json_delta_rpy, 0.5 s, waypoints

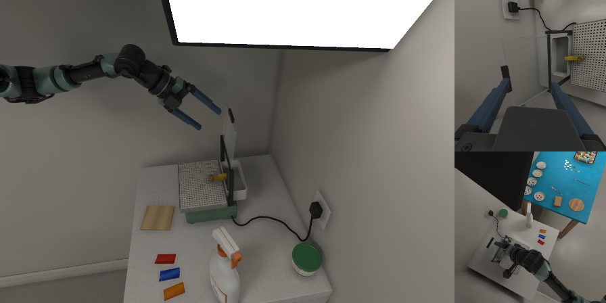R 540 -230 368, 50 -50 -71, -36 62 -69, 70. Camera 54 -644 777, 63 44 -64, 58 -81 1

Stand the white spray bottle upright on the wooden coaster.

{"arm": {"position": {"x": -11.6, "y": -11.4, "z": -2.5}, "rotation": {"roll": -13.8, "pitch": 21.8, "yaw": 20.3}}}
